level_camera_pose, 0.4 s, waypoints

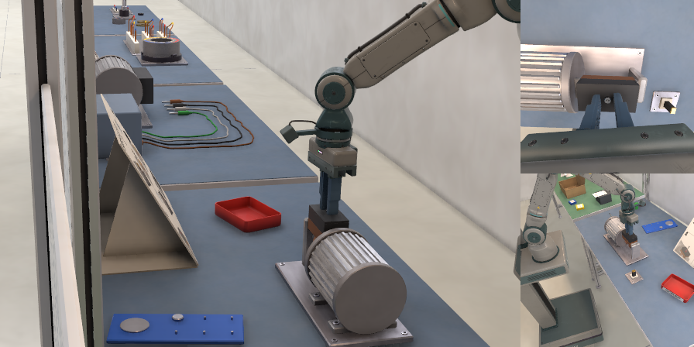R 145 557 1529, 0 100 0, -37 0 93, 19. Base. Camera 1570, 1 31 95, 100 -3 0
R536639632500600500463500593019 B500500500

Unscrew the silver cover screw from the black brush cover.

R536639632500600500463500593004
